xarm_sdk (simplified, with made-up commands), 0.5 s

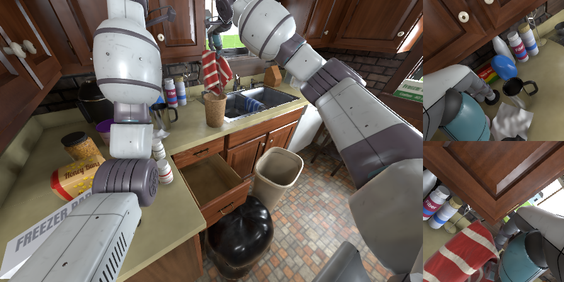R 931 -523 1316, 21 -28 -94, 97 -10 24, 0, tips 26 47 149, 29 77 152, 6 57 152. L 820 -145 1272, 0 0 -100, -100 0 0, 119, tips 21 13 152, 30 -130 154, 6 -130 154. Camera 200 -45 1430, 67 -41 -62, -52 -86 0
right.set_servo_cartesian([931.0, -522.7, 1315.9, 165.4, 14.8, 80.5])
right.set_gripper_position(0)
right.move_thumb(26.2, 47.4, 148.8)
right.move_index(29.1, 77.1, 151.6)
right.move_middle(6.4, 56.7, 152.3)
left.set_servo_cartesian([819.6, -144.7, 1272.3, 179.9, 0.0, -90.0])
left.set_gripper_position(850)
left.move_thumb(21.4, 13.5, 151.9)
left.move_index(29.9, -129.6, 153.6)
left.move_middle(5.8, -130.1, 154.5)

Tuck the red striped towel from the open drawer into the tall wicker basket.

right.set_servo_cartesian([930.8, -522.6, 1316.2, 165.4, 14.8, 80.5])
right.move_thumb(24.0, 54.6, 146.2)
right.move_index(29.1, 74.5, 151.3)
right.move_middle(6.4, 51.2, 150.1)
left.set_servo_cartesian([819.5, -144.5, 1272.3, 179.9, 0.0, -90.0])
